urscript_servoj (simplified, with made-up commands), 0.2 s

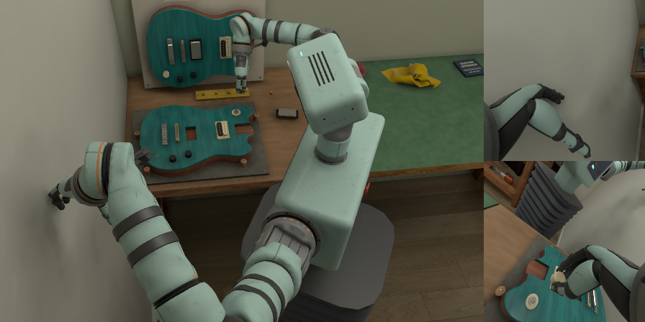R joints 36 78 -39 71 -98 115 34, 383 -464 176, -1 0 -100, -26 97 0, 15, tips 12 23 104, 19 51 105, 3 51 105. L joints 17 123 21 109 144 -94 61, 348 343 544, 0 0 -100, -100 0 0, 81, tips 13 10 103, 18 -89 104, 4 -90 105. Torso joints 397. Base. Camera -67 665 1223, 24 -60 -76, -92 -39 2
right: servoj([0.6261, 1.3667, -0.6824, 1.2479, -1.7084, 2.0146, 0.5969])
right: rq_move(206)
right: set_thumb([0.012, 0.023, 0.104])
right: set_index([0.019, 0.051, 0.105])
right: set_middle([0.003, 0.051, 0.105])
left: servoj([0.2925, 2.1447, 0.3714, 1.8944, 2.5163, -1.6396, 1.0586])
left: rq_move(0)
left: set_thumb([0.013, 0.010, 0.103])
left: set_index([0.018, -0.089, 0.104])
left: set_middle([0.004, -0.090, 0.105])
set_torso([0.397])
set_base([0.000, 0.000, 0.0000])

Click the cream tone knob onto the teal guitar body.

right: servoj([0.7990, 1.2739, -0.7704, 1.1529, -1.7931, 2.0990, 0.5552])
right: rq_move(253)
right: set_thumb([0.016, 0.044, 0.097])
right: set_index([0.017, 0.037, 0.100])
right: set_middle([0.003, 0.046, 0.103])
left: servoj([0.2934, 2.1435, 0.3710, 1.8944, 2.5170, -1.6409, 1.0589])
left: set_middle([0.003, -0.090, 0.105])
